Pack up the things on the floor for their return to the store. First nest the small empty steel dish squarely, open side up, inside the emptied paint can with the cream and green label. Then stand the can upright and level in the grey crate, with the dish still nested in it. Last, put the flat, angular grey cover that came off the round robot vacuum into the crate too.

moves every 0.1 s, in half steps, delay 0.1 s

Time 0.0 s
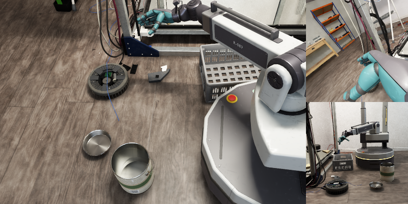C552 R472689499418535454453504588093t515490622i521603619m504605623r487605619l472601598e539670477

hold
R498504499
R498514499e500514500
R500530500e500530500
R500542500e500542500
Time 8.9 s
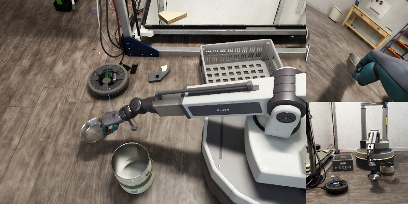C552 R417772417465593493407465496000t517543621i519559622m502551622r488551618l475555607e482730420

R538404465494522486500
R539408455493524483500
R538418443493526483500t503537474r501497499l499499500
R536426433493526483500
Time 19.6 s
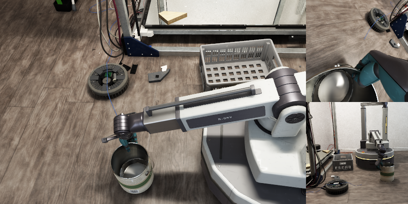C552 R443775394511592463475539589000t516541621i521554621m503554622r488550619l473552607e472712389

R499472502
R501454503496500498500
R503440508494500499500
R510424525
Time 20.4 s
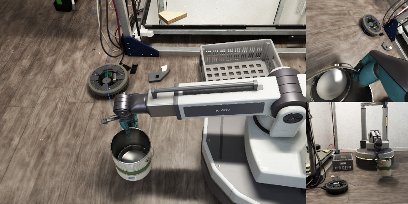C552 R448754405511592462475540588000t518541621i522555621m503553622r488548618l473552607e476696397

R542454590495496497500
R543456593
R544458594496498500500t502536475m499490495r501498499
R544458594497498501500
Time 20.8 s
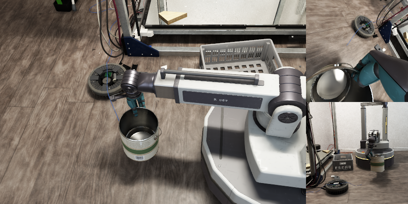C552 R457744424513591461473541587000t518541621i522555621m505554622r487548618l473552607e484688413

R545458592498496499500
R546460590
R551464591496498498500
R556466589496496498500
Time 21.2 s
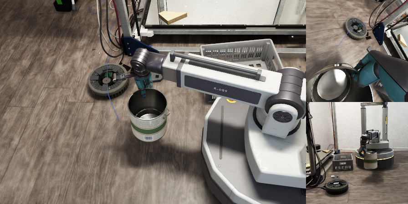C552 R467737443513591461471541587000t517541621i522555621m503553622r488548618l473552607e493681428

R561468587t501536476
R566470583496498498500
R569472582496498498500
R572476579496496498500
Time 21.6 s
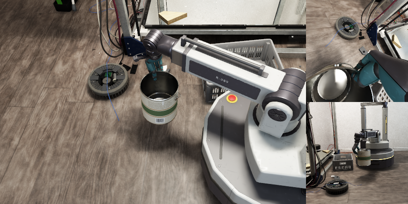C552 R480731461514591461470541586000t517541621i522555621m503553622r488548618l473552607e504676443

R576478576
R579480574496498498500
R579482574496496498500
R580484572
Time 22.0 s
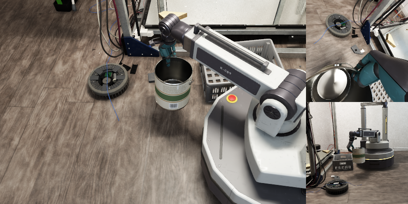C552 R498727480515591462467541585000t517541621i522555621m503553622r488548618l473552607e520672459

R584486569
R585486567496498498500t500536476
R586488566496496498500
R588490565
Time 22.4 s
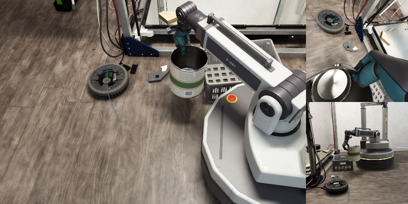C552 R514725492515591462466541585000t517541621i522555621m503553622r488548618l473552607e531671468

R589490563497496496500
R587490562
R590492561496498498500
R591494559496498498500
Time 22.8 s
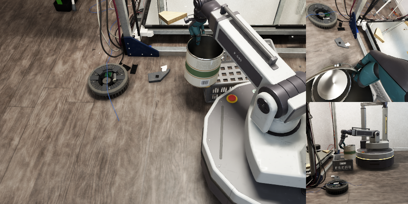C552 R533723505516591462464541584000t517541621i522555621m503553622r488548618l473552607e546670479

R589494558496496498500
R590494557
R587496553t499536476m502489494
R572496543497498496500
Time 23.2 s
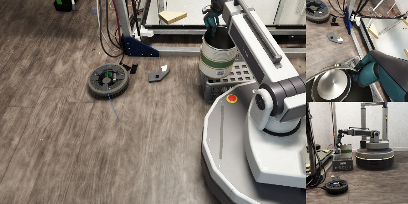C552 R555723519517591462462541583000t516541621i521555621m502553622r488548618l473552607e566669492

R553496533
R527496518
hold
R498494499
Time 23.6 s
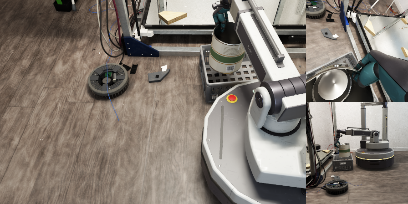C552 R562723523518591463462541583000t516541621i521555621m501553621r488548618l473552607e571670496

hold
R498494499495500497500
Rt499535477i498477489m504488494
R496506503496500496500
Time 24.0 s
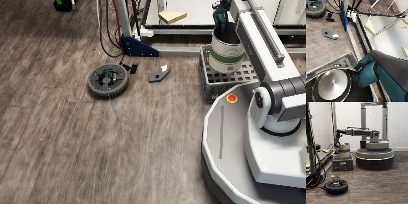C552 R562723523518591463462542583000t516541621i521555621m502553621r488548618l473552607e571669496

R496524504497500492500t498535477m501490495
R496546504498500490500m496495498
R496566503497500492500
R497576501m500491496
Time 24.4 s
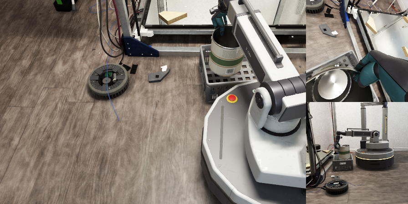C552 R562731524522590463464543583000t515542621i521555621m505554622r488548618l473552607e569674497

R497580501m500490495r501497499
R500578500
R500578500
R500576500
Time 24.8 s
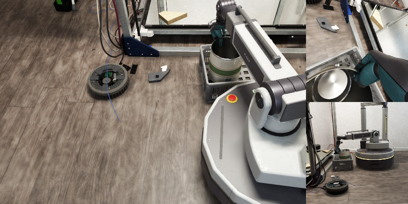C552 R562749524523590463464543583000t515542621i521555621m504554622r488548618l473552607e568688497

R498572499
R498564499
R499550502
R499534502
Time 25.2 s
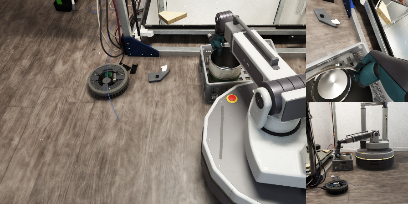C552 R562765524523590463464543583000t515542621i521555621m504554622r488548618l473552607e568702497

R500520500
R500512500
R499508502
R498504499
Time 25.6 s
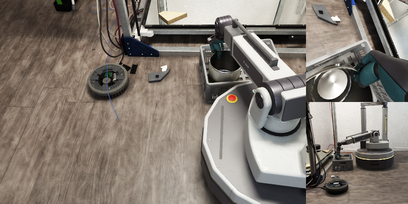C552 R562770524523590463464543583000t515542621i521555621m504554622r489548618l473552607e568707497

R498502499
hold
hold
hold
R501502498500500500500t498519490i500488495m501496498r500499499
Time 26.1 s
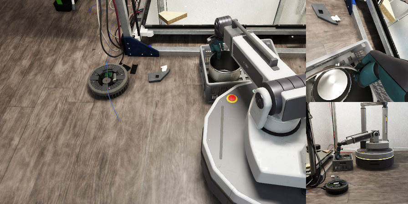C552 R562770524523590463465543583000t515541621i521555621m504553621r489547618l473552607e568708498

R501500498t500501500i500501500m500501500r500501500
R500498500t500499500l500501500
R501494503
R499482502i500501500m500501500r500501500l500502500
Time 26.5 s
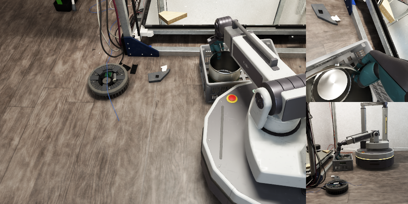C552 R562770524523590464465543583002t516539622i521556621m504554622r489548618l473552607e568708497

R500468500t499500499m500502500r500502500l500502500
R500454500t499496499i500504501m500505500r500506500l500505501
R499442502t499491500i500508502m500509501r500513501l500508501
R496426500t499487500i500511501m500512501r499516501l499515501
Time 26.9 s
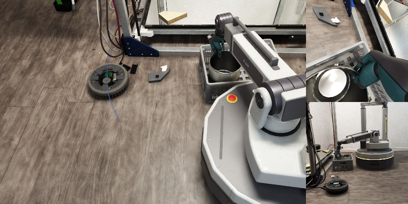C552 R562764524523590463464543583006t516537621i521558621m504557622r489551618l473555607e568703497

R487418500500500500500t500488501i500512501m500513501r499517501l500515500
R456440503505504503500t500489501i500511500m500513501l500511500
R422472503510508503500t500490500i500511499m500512500r500513501l500512499
R404508503512508504500t500490500i500511499m500511500r500513500l500511498
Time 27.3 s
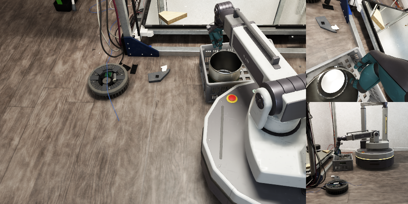C552 R558750524522591464465541584034t515523622i521572624m504572623r488570619l473572608e565691496

R400532503513508506500t500489500i500512500m500511500r500514500l501509498
R400544503513510506500t500488500i500511500m500511500r500513500l500511497
R400546503513510505500t500488500i500511499m500511500r500512500l499511497
R400546503513510506500t500489500i500510498m500511500r500511500l499510496
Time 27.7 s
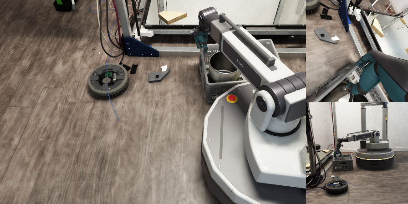C552 R537754525517594471470533589062t515510622i521587623m504586623r488586619l473584606e549695493

R400546503513510506500t500490500i500509498m500509500r500509500l500508497
R400546503513508506500i500505499l500506497
R402548502513508506500
R402546502513510506500
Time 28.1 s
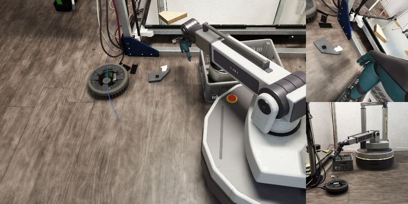C552 R516764526512597478475524594085t515497622i521597621m504598623r488598619l472596601e532705491

R402546502513510505500
R402546504513508505500
R402548502513508506500
R407552502513510506500
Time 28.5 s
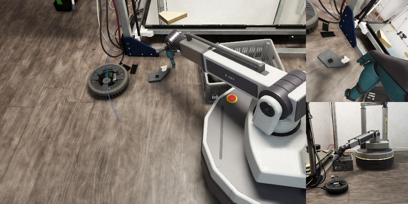C552 R495774527508599487480514597087t515496622i521598621m504598623r488599619l472598601e514715488

R411560502513510506500
R422572503515510505500
R439578501515510505500
R464572500511508505500
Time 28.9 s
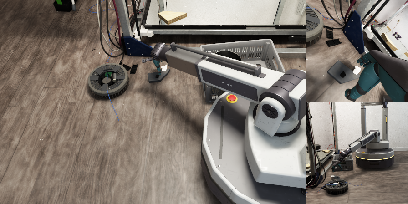C552 R476786528503600496487505599087t515496622i521598621m504599623r488599619l472598601e498728486

R485556499507504504500
R498532499504502502500
hold
hold
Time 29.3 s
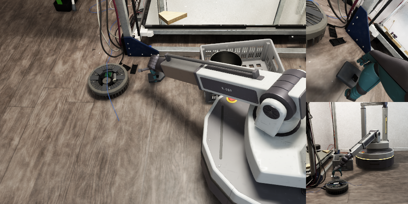C552 R471799528500600502491498600087t515496622i521598621m504599623r488599619l472598601e493740484

hold
R501514507
R502530510
R501534507
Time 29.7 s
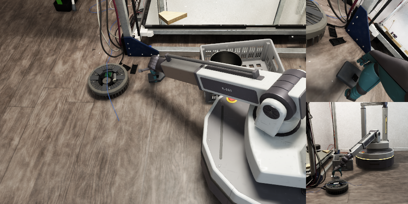C552 R471799528500600502491499600087t515496622i521598621m504599623r488599619l472598601e493741484

R501530503
R500522500
R500514500
R500506500
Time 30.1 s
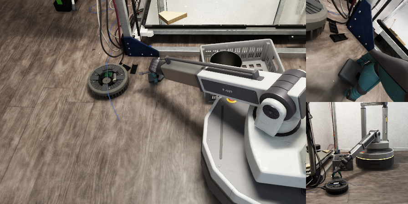C552 R471806529500600501491499600087t515496622i521598621m504599623r488599619l472598601e493746485

hold
hold
R500500500t500503500i500497501m500497500r500497500l500498501
R500498500t500505500i500495501m500496500r500495500l500496502
Rm500495500r500495500
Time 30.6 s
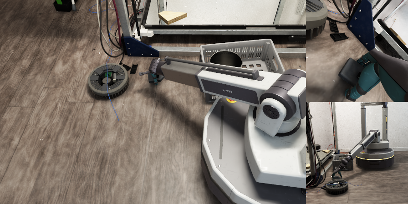C552 R471806529500600501491499600085t515497622i521596621m504597623r488597620l472597601e493747486

Rt500505500i500496501m500495500r500495500l500496502
Rt500504500i500497501m500495500r500495500l500496502
Rt500504500i500495501m500495500r500495500l500496502
Rt500504500m500495500r500495500l500496502
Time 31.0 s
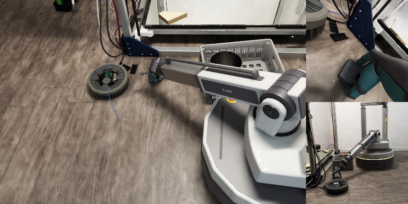C552 R471806530500600501491499600073t515503622i521591622m504591623r488591619l472591603e493747485

Rt500499500i500501500m500495500r500501500l500496501
Ri500501500m500495500r500501500l500496501
Rt500510500i500495501m500498500r500499500
Rt501529497i500485501m500494499r500496500l500498501
Rt503544491i500477500m500489498r500494500
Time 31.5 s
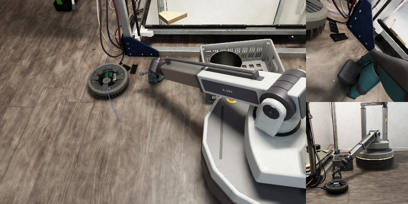C552 R471806529500600501491499600070t515503622i521589623m504588623r488590619l472586605e493747485

Rt503546489i499475500m501486498r500493500
Rt503547488i499474499m501484498l500498501
Rr500493500l500497501
Rt502547487
R500500500r501493500
R500488500
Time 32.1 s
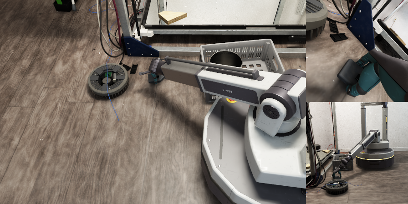C552 R471806530500600501491499600067t516505623i521586623m504587623r487589619l472584606e493746486

R500472500
R502454501
R506438501500498500500
R522424505500494500500
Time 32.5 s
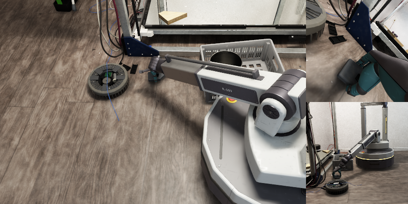C552 R472800530500600501491499600066t516505623i521586623m504587623r488588619l472584606e494742485

R541414507500492500500
R558416509498490499500
R571420511498488499500
R579426513498486499500
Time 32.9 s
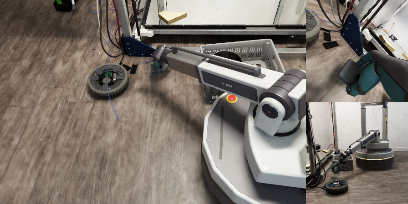C552 R480784531500600501486499599066t516505623i521586623m504587623r488588619l472584606e503727486

R582430515498486499500
R584434515499484497500t500547486r500493500l501499500
R585434514499484497500
R589438511498484499500
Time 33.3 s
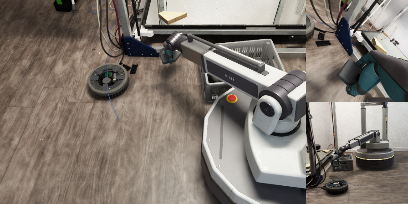C552 R497769534501600500475500597066t516505623i521586623m504587623r488588619l472584606e520713488

R590440507498484499500
R595446503497484496500
R597454499497484496500
R601462495498484499500
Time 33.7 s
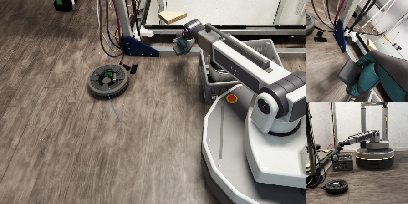C552 R516756535502600499464502593066t515505623i521586623m504587623r487589619l473584606e539702490

R603468491498484499500
R603474487497484496500
R604478485497482496500
R606482482496482498500
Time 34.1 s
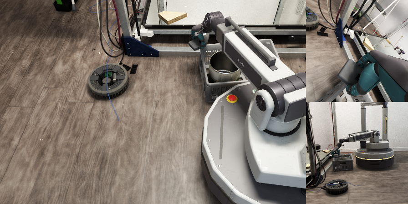C552 R538749533502600498453503588066t515505623i521586623m504587623r487589619l473584606e560696489

R607486480496484498500
R606490477497484496500
R604494476497484496500
R607496475496484498500r501492500l499499500
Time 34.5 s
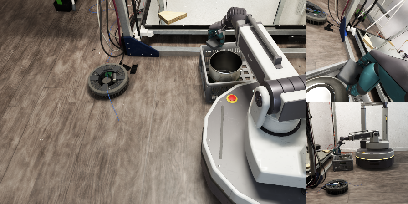C552 R560746529504600496442505582066t515505623i521586623m504587623r487589619l473584606e580693486

R606498473496484498500
R606500473497484496500
R604504472497484496500
R602506471497484496500
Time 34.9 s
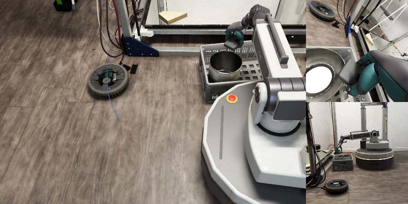C552 R582746524505600495433507574066t515505623i521586623m504587623r488589619l472584606e599692484

R598506471496486498500
R580506475496488498500
R559506481499492497500
R531504491499496497500
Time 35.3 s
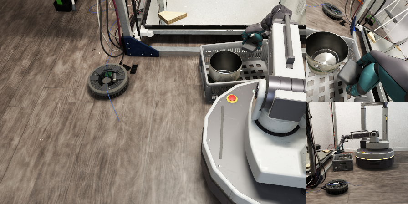C552 R602747518506600495426508566066t515505623i521586623m504587623r488589619l472584606e616693481

hold
R500498500
R498498499
hold
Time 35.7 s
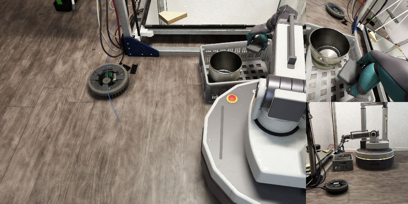C552 R607747517507600495425509565066t515505623i521586623m504587623r488589619l472584606e619693481

hold
R499520497
R499546493
R501570494
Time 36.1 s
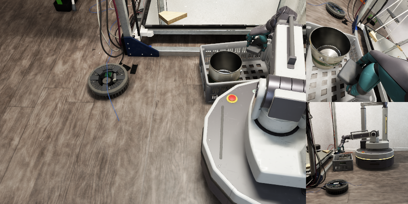C552 R606750516507600494425509565066t515505623i521586623m504587623r488589619l472584606e619694481

R500584496
R499592497
R498592499
R500592500
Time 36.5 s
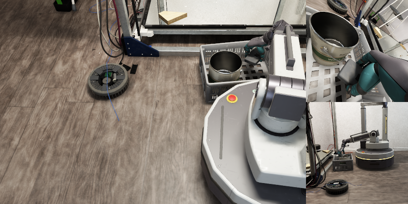C552 R607769515507600494425509565066t515505623i521586623m504587623r488589619l472584606e619708480

R500592500
R501590498
R499584497
R500570500
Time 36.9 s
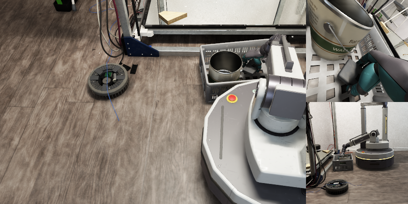C552 R607788515507600494425509565066t515505623i521586623m504587623r488589619l472584606e620725481

R500556500
R500540500
R498526499
R500518500
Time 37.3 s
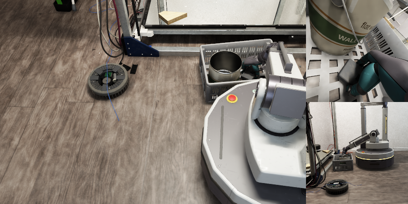C552 R607800515507600494425509565066t515505623i521586623m504587623r488589619l472584606e620736482

R500514500
R500508500
hold
hold
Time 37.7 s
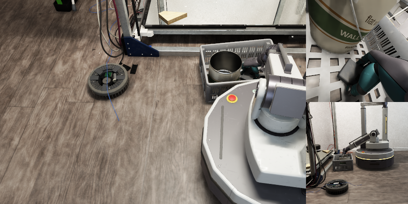C552 R607802516507600495425509565066t515505623i521586623m504587623r488589619l472584606e620738482

Rt499525496i500488500m500492499r500496500
R500496500t501500500i501500500m501500500r501500500l501500500
Rt500499500i500501500m500501500r500501500l500501500
R500496500
R500496500t499500500i499500500m500501500r500501500l499502500
